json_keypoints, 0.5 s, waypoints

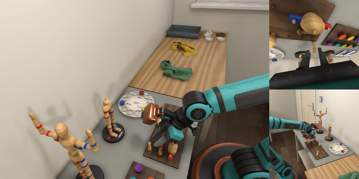R 463 200 94, 50 31 -81, -54 84 0, 28. Camera 324 562 679, 41 -66 -63, -88 -48 -7
{"arm": {"points": [403.5, 162.6, 190.7, 476.0, 179.7, 93.6, 450.5, 220.0, 93.4]}}

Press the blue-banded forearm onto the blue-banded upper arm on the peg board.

{"arm": {"points": [409.0, 166.9, 177.4, 481.2, 184.2, 80.2, 455.6, 224.3, 80.0]}}
